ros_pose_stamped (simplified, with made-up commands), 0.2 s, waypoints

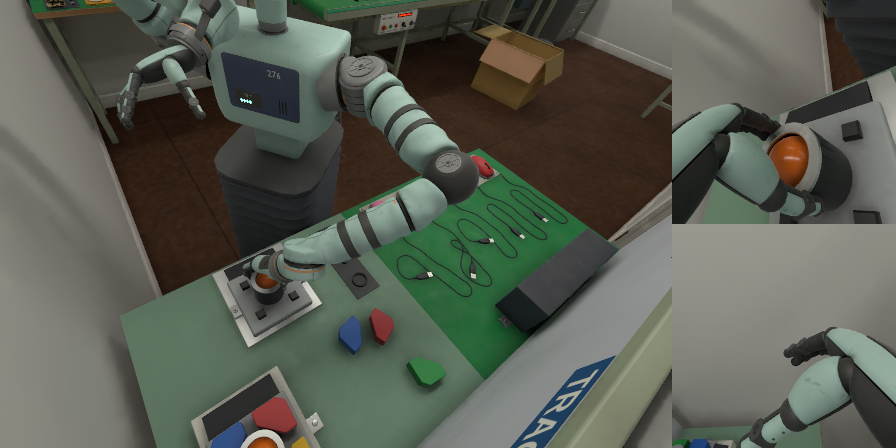R 379 3 460, 68 51 -53, 60 -80 0, 81, tips 13 -10 103, 18 89 104, 3 90 105. L 399 150 87, 0 1 -100, 7 100 1, 69, tips 13 -1 105, 18 -84 106, 3 -82 105. Base. Camera 699 348 742, -62 -12 -78, -31 95 9
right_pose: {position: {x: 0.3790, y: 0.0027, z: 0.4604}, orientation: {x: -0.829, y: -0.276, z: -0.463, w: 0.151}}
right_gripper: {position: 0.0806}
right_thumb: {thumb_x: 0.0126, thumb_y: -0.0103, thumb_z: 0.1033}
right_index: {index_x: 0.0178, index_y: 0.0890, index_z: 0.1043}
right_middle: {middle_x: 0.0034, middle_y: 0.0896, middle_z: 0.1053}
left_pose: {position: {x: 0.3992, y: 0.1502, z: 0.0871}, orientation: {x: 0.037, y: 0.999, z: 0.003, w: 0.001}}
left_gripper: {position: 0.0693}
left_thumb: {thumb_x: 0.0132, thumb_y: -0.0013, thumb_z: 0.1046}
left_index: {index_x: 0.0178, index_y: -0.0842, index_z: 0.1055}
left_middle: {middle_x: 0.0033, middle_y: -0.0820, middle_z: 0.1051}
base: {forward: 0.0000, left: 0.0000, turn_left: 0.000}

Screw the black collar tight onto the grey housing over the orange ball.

right_pose: {position: {x: 0.3798, y: 0.0034, z: 0.4602}, orientation: {x: -0.829, y: -0.276, z: -0.462, w: 0.151}}
left_pose: {position: {x: 0.4010, y: 0.1504, z: 0.0865}, orientation: {x: 0.248, y: 0.969, z: 0.002, w: 0.001}}
left_gripper: {position: 0.0543}
left_thumb: {thumb_x: 0.0132, thumb_y: -0.0153, thumb_z: 0.1046}
left_index: {index_x: 0.0177, index_y: -0.0762, index_z: 0.1069}
left_middle: {middle_x: 0.0033, middle_y: -0.0760, middle_z: 0.1051}
base: {forward: 0.0001, left: 0.0001, turn_left: 0.000}
